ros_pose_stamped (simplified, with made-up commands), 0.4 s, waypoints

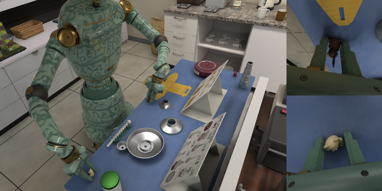R 560 -573 680, 40 17 -90, 41 -91 1, 34. L 500 -48 681, -13 -44 -89, 95 -31 1, 23. Base. Camera 1053 -792 1486, -48 60 -64, 81 59 -6
right_pose: {position: {x: 0.5600, y: -0.5732, z: 0.6802}, orientation: {x: -0.953, y: -0.205, z: -0.219, w: 0.042}}
right_gripper: {position: 0.0341}
left_pose: {position: {x: 0.5004, y: -0.0478, z: 0.6808}, orientation: {x: 0.786, y: 0.572, z: -0.188, w: 0.141}}
left_gripper: {position: 0.0230}
base: {forward: 0.0000, left: 0.0000, turn_left: 0.000}

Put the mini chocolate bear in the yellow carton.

right_pose: {position: {x: 0.5603, y: -0.5732, z: 0.6795}, orientation: {x: -0.953, y: -0.205, z: -0.218, w: 0.047}}
right_gripper: {position: 0.0327}
left_pose: {position: {x: 0.5005, y: -0.0483, z: 0.6802}, orientation: {x: 0.786, y: 0.572, z: -0.187, w: 0.139}}
left_gripper: {position: 0.0201}
base: {forward: 0.0003, left: 0.0000, turn_left: -0.001}
